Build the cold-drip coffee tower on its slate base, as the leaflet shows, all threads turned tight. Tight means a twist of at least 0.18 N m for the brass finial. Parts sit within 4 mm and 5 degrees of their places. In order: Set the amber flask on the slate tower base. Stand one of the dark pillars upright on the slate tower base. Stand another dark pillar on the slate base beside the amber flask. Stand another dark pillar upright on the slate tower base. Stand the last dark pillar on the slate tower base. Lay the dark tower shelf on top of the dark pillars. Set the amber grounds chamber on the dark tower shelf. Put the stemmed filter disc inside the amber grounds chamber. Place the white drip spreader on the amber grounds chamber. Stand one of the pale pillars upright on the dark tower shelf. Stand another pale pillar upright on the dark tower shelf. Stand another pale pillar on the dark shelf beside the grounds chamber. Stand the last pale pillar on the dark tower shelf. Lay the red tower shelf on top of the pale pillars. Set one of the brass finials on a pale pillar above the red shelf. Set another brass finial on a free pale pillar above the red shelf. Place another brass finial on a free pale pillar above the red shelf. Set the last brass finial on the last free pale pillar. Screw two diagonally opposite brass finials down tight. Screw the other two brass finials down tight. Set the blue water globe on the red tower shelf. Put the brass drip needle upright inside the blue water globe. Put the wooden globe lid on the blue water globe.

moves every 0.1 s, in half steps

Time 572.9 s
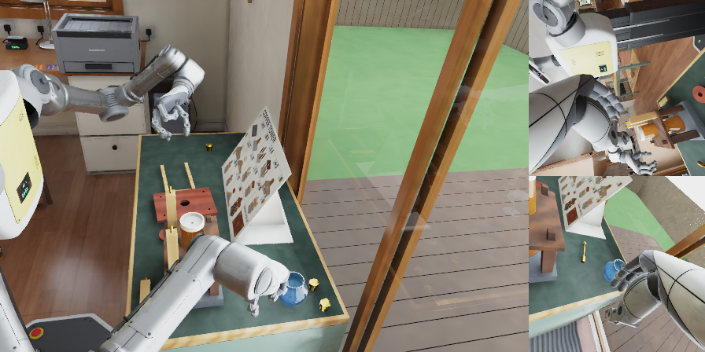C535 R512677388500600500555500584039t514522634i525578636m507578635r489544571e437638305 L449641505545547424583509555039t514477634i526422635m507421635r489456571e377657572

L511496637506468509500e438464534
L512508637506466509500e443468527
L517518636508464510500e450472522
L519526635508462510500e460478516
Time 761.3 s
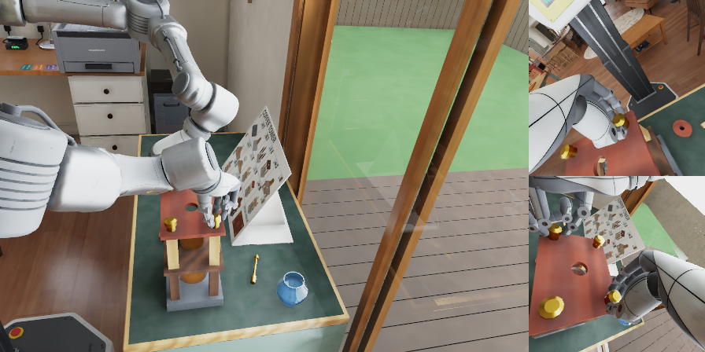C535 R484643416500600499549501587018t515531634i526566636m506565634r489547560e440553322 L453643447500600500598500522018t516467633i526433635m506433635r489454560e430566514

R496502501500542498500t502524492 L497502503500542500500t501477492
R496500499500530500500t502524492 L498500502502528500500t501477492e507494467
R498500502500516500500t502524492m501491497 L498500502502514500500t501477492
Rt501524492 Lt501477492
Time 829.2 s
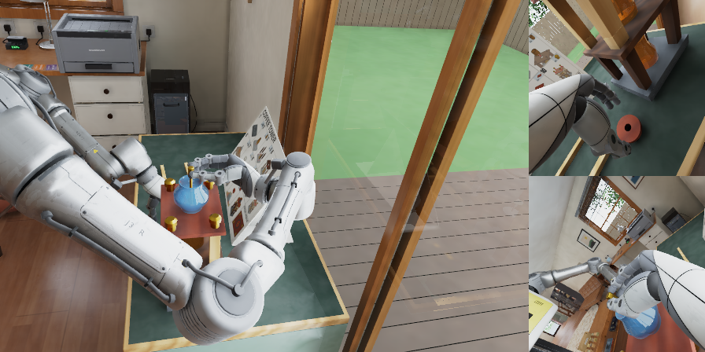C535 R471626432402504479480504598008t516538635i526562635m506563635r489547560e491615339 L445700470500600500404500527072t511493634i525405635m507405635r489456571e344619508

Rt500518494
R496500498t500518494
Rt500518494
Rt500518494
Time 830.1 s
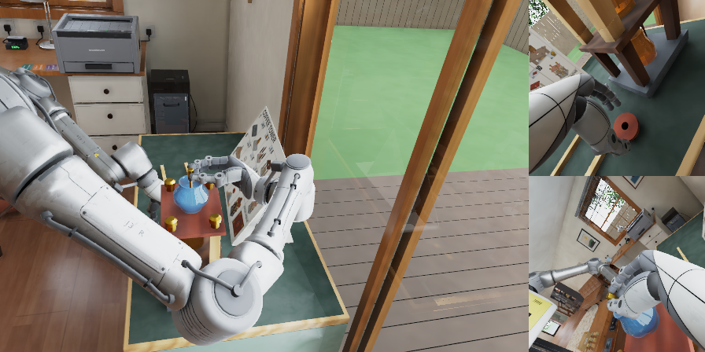C535 R471627432402504479480504598011t516536635i526563636m506564635r489547560e490616339 L445704471500600500404500527063t512489634i525411635m507409635r489456571e344620507

Ri500501500m500501500 L497536500t501496500i500505500m500505500
Rt500499500i500501500m500501500 L497528500t501496500i500505500m500505500
R497496500t500498500i500503500m500503500 L497518500t501496500i500505500m500505500
R503476500t499494499i500506499m500506500r500499503 Lt501496500i500505500m500505500
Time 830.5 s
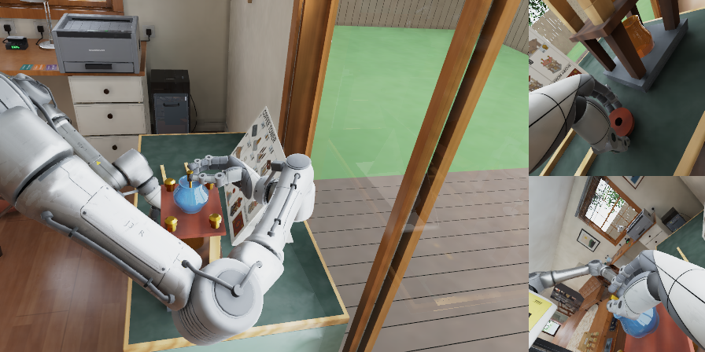C535 R471626432402503479480504598015t516535635i526566636m506566635r489547560e490616339 L445710470500600500404500528052t513484634i525416635m507415635r489456571e345624504

R512456503i500506500r500499505 Lt501496500i500505500m500504500
R534446501503500485500r500499506 Lt499500500i501500500m500499500
R553452497506500465500t500499500r500499506 Lt500493500i500502500m500502500r500500499
R565474493510502447500r500498505e537434499 Lt501486498i499505499m500505499r500500497
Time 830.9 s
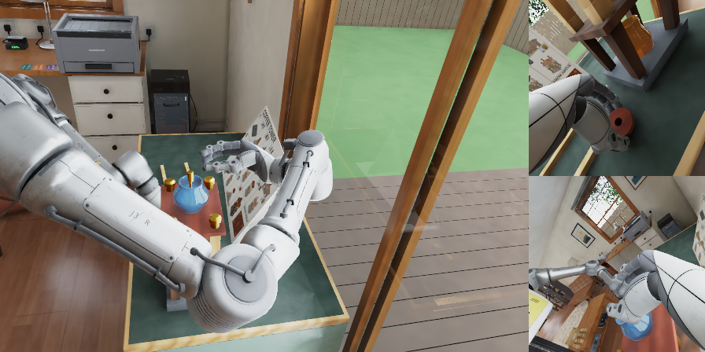C535 R480617432404520480481504598024t515530634i526571636m506571635r489545568e495608339 L445710471500600500404500527050t513483634i526418635m507416635r489456571e345624504

R563500489513502435500r500498504 Lt501482497i499508499m500508498
R559514487513502429500 L497488500t501484497m500508498r500500497
R551518488514502426500 L497474500t501483497i499510499m500510498r500500497
R547518489514502426500 L497450500t501483497r500500497
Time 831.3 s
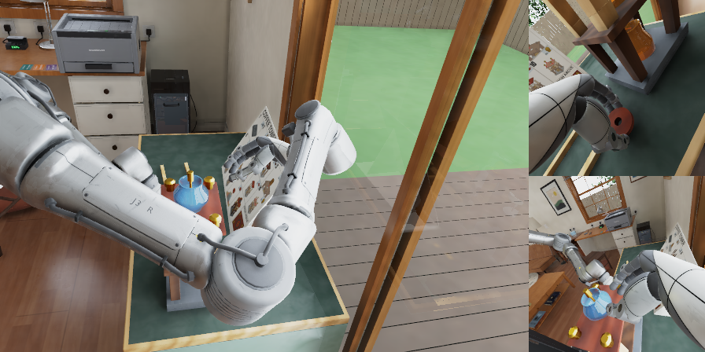C535 R494623430426566486484504599024t515531634i526571636m506571635r489544571e500597335 L445707470500600500404500527048t513481634i526418636m507416635r489456566e344623505

R544518489514500426500 L494430499t501483497r500500497
R544520489515500428500 L492402499t501483497r500499497e499442544
R546524487515502428500 L486378498500502500500t501483497r500499497
R547526486513502432500 L480364498500508500500t501483497r500499497
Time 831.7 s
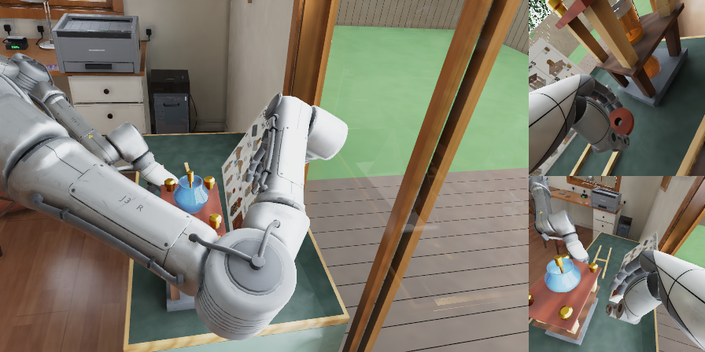C535 R506629428468595494487502599024t515531634i526571636m506571635r489544571e499590326 L443685470501600500404501528048t513482634i526419636m507417635r489455563e342613513

R546526487511502439500 L476360496498514501500t501482497
R540524489509500453500 L481358495500522503500t501482497r500499498
R531522491506500465500 L493358491500532503500t501482497
R518514494505500481500 L512362486498538501500t501482497r500499499e554340537
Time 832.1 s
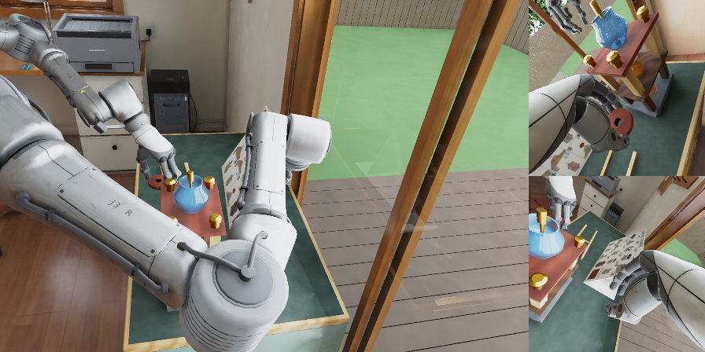C535 R516634427499600499487500599024t515531634i526571636m506571635r489544571e496589319 L441656469500600500411500545048t513482634i526419636m507417635r489454560e344590524

L531364481498540501500t501482497e572330518
L549368475500540500500t501482497
L560376469500538500500t501482497
L566386451498534501500t501482497
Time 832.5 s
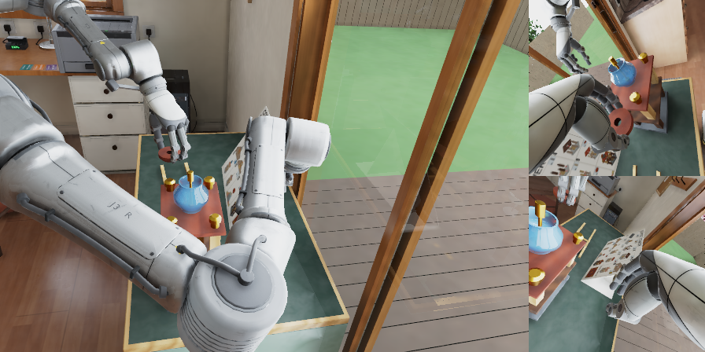C535 R516634426500600500487500599024t515531634i526571636m506571635r489544571e495589318 L452631464501600500426500568048t513482634i526419636m507417635r489454560e359558525

L567398433498526501500t501482497
L560420408500516500500t501482497
L552446391t501482497
L540470391t501482497e578484444
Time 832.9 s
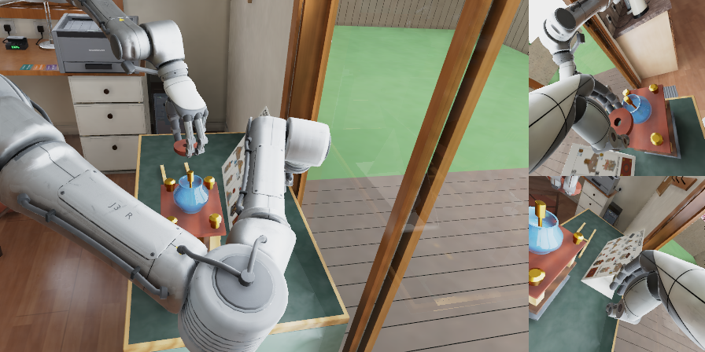C535 R516634426500600500487500599024t515531634i526571636m506571635r489544571e495589318 L465616444500600500434500575048t513482634i526419636m507417635r489454560e377546515

L528486405t501482497e565492450
L515504435t501482497e546502462
L507520464t501482497
R497496502 L500518487t501482497
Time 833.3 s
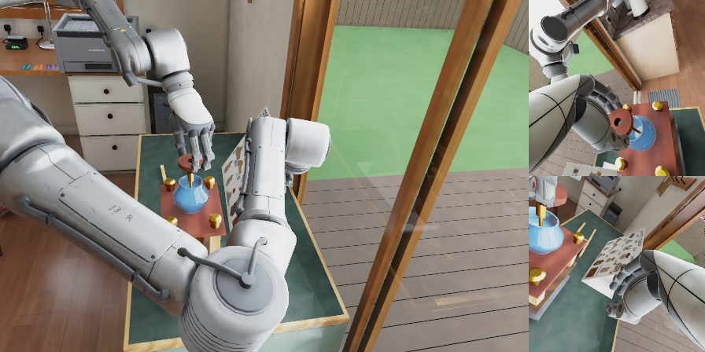C535 R516634426500600501487499599024t515531634i526571636m506571635r489544571e496589318 L469618432500600501433499575048t513482634i526419636m507417635r489454560e387545507

Lt501482497
Lt501482497
L496498498t501482497
Lt501482497
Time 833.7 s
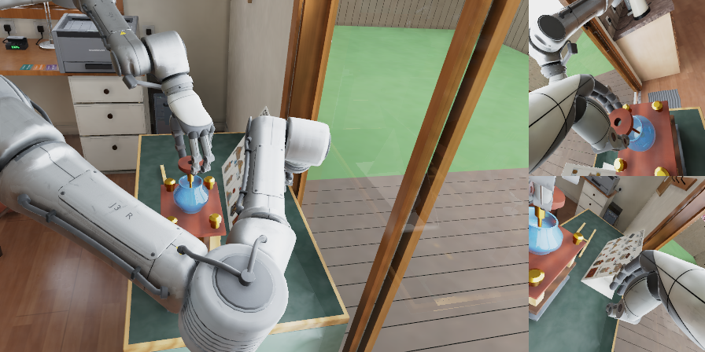C535 R516634427500600500487500599024t515531634i526571636m506571635r489544571e496589318 L468618432500600500433500575048t513482634i526419636m507417635r489454560e387546507

Lt501482497
L496500498t501482497
L493508498498500497500t501482497
L493516498t501482497
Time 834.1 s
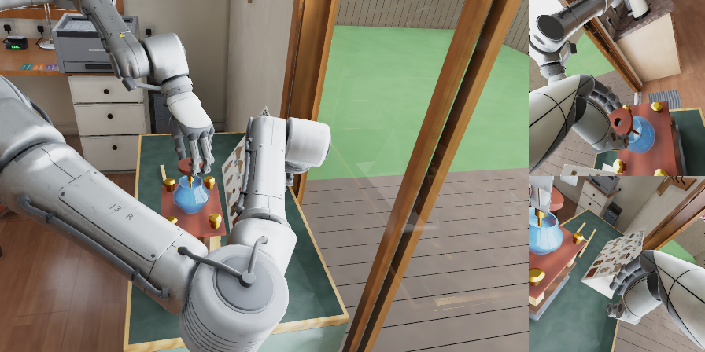C535 R516634426500600501487499599024t515531634i526571636m506571635r489544571e496589318 L468620431501600499433501575048t513482634i526419636m507417635r489454560e387547507

L494526499t501482497
L496528498t501482497
L496524498t501482497
L496516498t501482497
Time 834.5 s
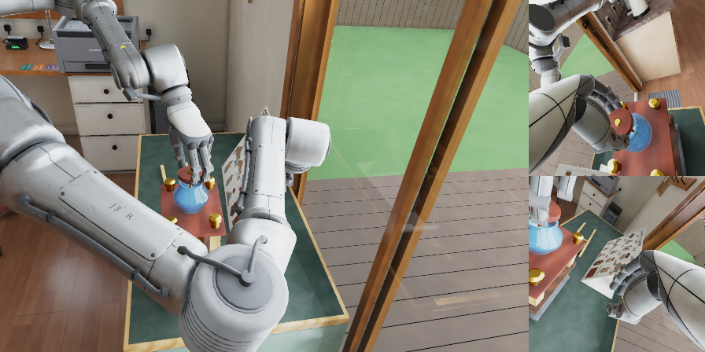C535 R516634427500600501487499599024t515531634i526571636m506571635r489544571e496589318 L468625431501600499433502575048t513482634i526419636m507417635r489454560e387552507

Lt501482497
Lt501482497
Lt501482497
Lt501482497
L497498500t501482497
Lt501482497
L496498501t501482497
Lt501482497
Lt501482497
Lt501482497
Lt501482497
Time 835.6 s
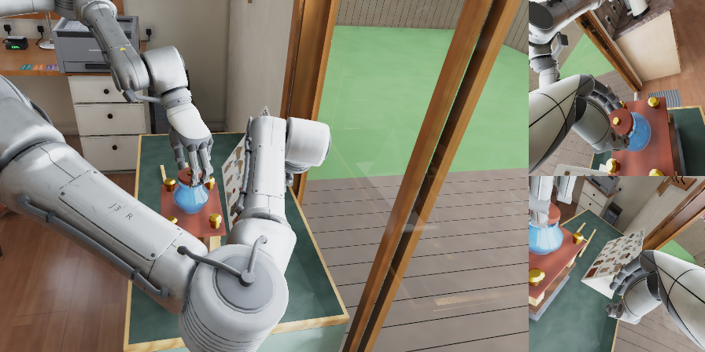C535 R516634427500600501487499599024t515531634i526571636m506571635r489544571e496589318 L468626431501600499433502575048t513482634i526419636m507417635r489454560e387553507

Lt501482497
Lt501482497
L497500500t501482497
L497504500t501482497
L496508501t501482497
L494510499t501482497
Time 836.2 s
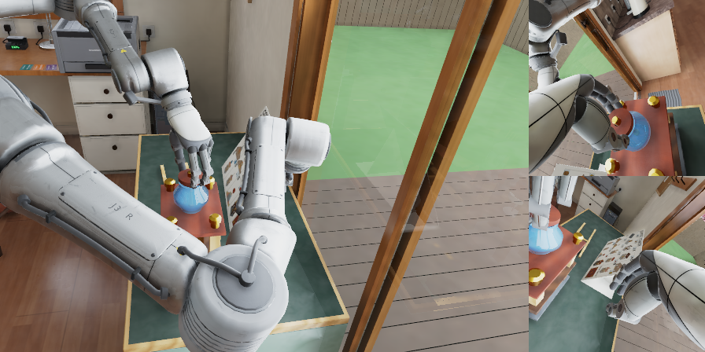C535 R516634427500600501487499599024t515531634i526571636m506571635r489544571e496589318 L468627432501600499433502575048t513482634i526419636m507417635r489454560e387553507

L496510498t501482497
L496510498t501482497
Lt501482497
Lt501482497
Lt501483497
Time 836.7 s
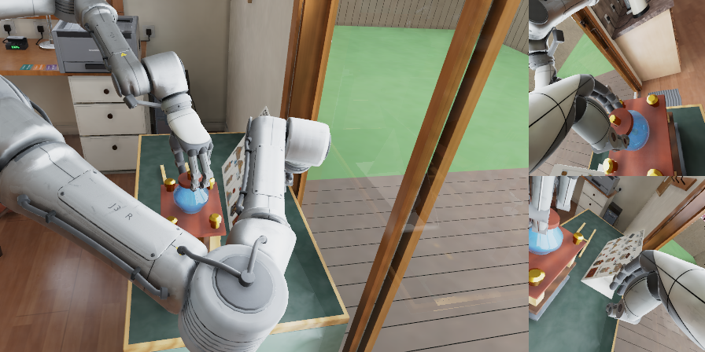C535 R516634427500600500487499599024t515531634i526571636m506571635r489544571e496589318 L468629431502600499433502575048t513482634i526419636m507417635r489454560e387555507

Lt501483497
Lt500489499i499505499m500506499
Lt500498500i500501500m500501500
Lt500501500i500499500m500499500
hold
Lt500501500i500499500m500499500
Li500499500m500499500
L497498500t499504500i500496500m500496500
Lt499506500i500491500m500493500r500502504
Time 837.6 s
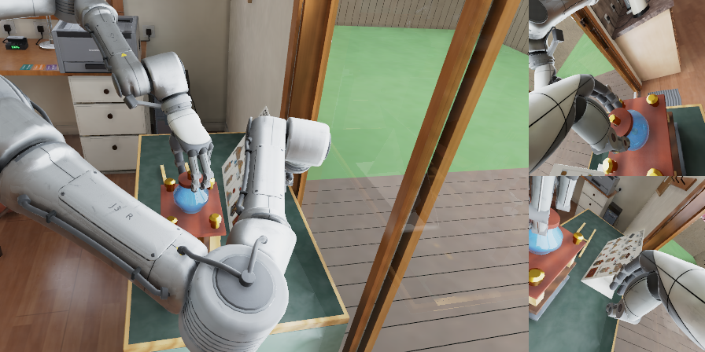C535 R516634427500600501487499599024t515531634i526571636m506571635r489544571e496589318 L468629432501600499433502575056t513486634i526415636m507413635r489454560e387555507

Lt499508500i500489500m500490500r500501506
Lm500494500r500501506
Lr500501506
Lr500501505
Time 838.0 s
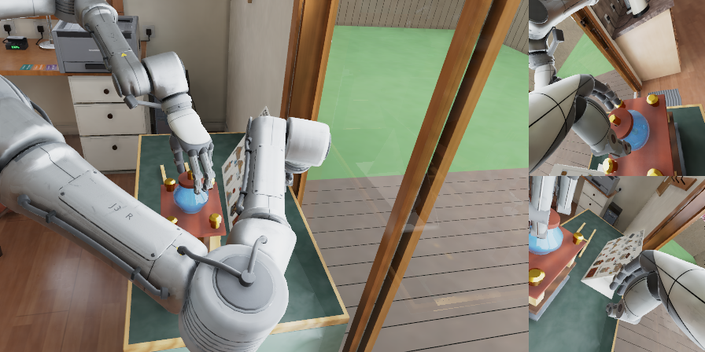C535 R516634427500600501487499599024t515531634i526571636m506571635r489544571e496589318 L468629432501600499433502575071t511493634i526406636m507405635r489456568e387555507

Lr500501504
hold
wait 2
L494488499
L494466499
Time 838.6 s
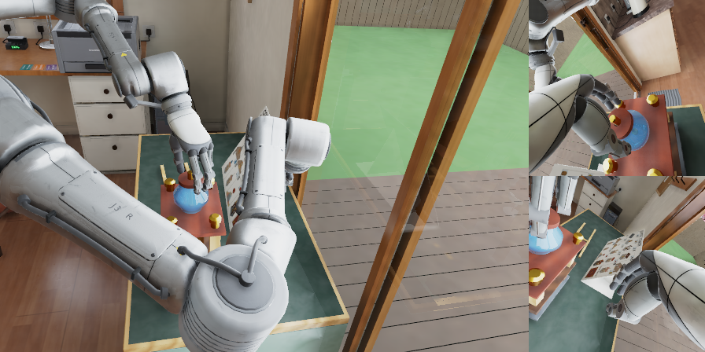C535 R516634427500600500487499599024t515531634i526571636m506571635r489544571e496589318 L468628432501600499433502575072t511493634i526406636m507405635r489457571e387555507

L491446512500498500500
L479438542500492500500
L462446572500484500500e442460543
L450468602500478500500e420474554
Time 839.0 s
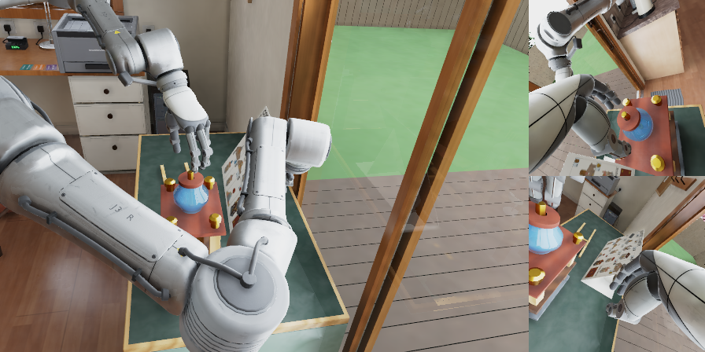C535 R516634426500600501487499599024t515531634i526571636m506571635r489544571e496589318 L465617439502600499429502571072t511493634i526406636m507405635r489457571e380547513

R494498502499500498500 L442490618500474500500e407488557
L439506623500470503500e400500554
L442510621500468503500e400504547
L443516620501466502500
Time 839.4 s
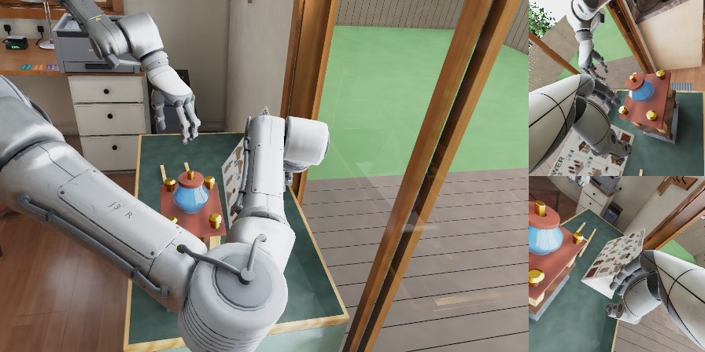C535 R516634427500600500487500599024t515531634i526571636m506571635r489544571e496589318 L453617465501600499416502554072t511493634i526406636m507405635r489457571e358546524

L442520618501464502500
L441522619501464502500
L441526619501464502500
L439530618501464502500
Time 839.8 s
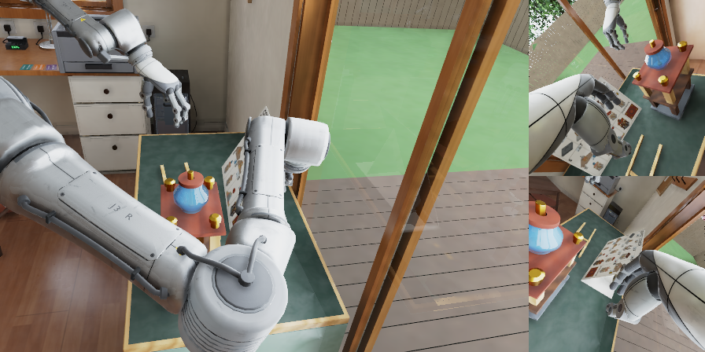C535 R516634427500600500487500599024t515531634i526571636m506571635r489544571e496589318 L441622490501600499405501531072t511493634i526406636m507405635r489457571e337550531

L438532616501464502500e415518511
L435532611501466502500e422514504
L430530609500468500500e420512501
L425530609500470500500e422510497
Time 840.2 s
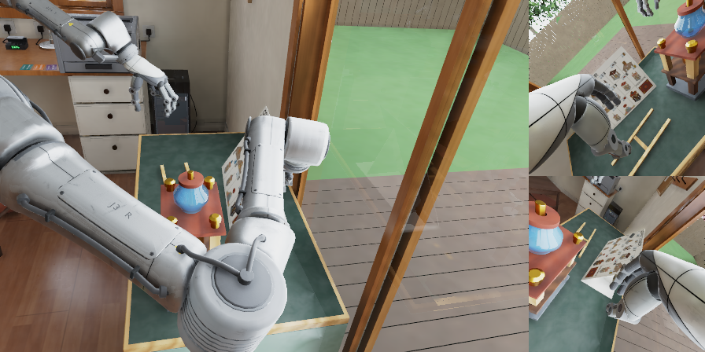C535 R516634427500600500487500599024t515531634i526571636m506571635r489544571e496589318 L428629514500600499400500506072t511493634i526406636m507405635r489457571e319554532

L424526602501472502500
L432522585501478502500
R499496498 L446514567503486500500
L460510546502490499500
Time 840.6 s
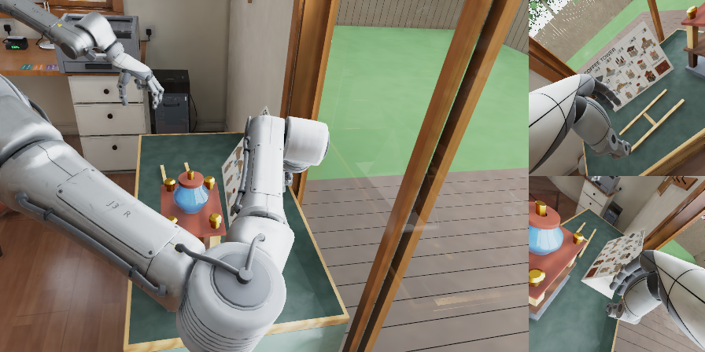C535 R516634427500600500487500599024t515531634i526571636m506571635r489544571e496589318 L415634532500600499400500490072t511493634i526406636m507405635r489457571e306555530

L472506529
L486502511
L494500502501500502500
L499498498
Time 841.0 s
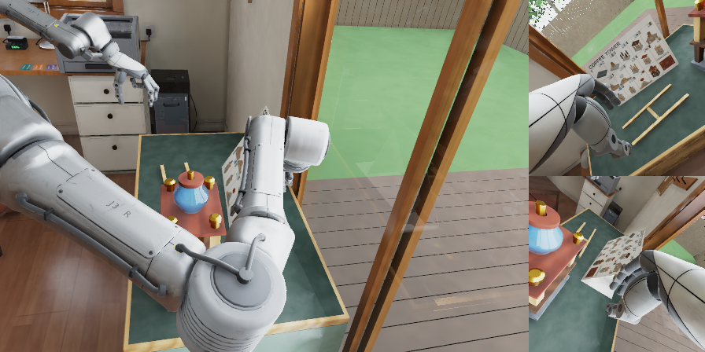C535 R516634427500600500487500599024t515531634i526571636m506571635r489544571e496589318 L411635536500600500401500488072t511493634i526406636m507405635r489457571e302554530

hold
hold
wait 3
L498500497
hold
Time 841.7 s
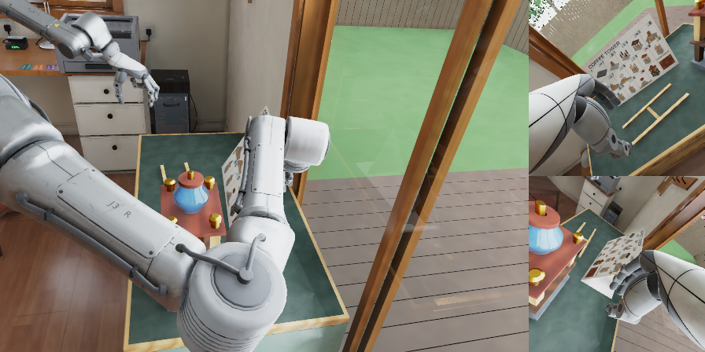C535 R516634427500600500487500599024t515531634i526571636m506571635r489544571e496589318 L411635536500600500401500488072t511493634i526406636m507405635r489457571e303554530

hold
hold
hold
hold
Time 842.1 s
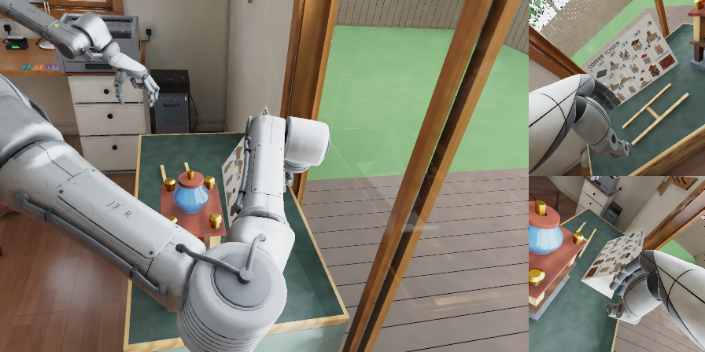C535 R516634427500600500487500599024t515531634i526571636m506571635r489544571e496589318 L411635536500600500401500488072t511493634i526406636m507405635r489457571e303555530

hold
hold
hold
hold
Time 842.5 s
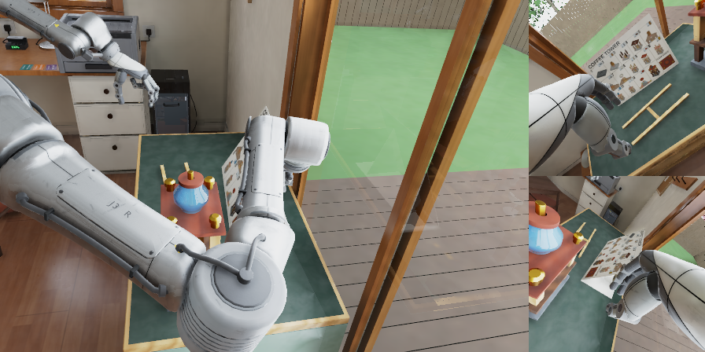C535 R516634427500600500487500599024t515531634i526571636m506571635r489544571e496589318 L411635536500600500401500488072t511493634i526406636m507405635r489457571e303555530

done
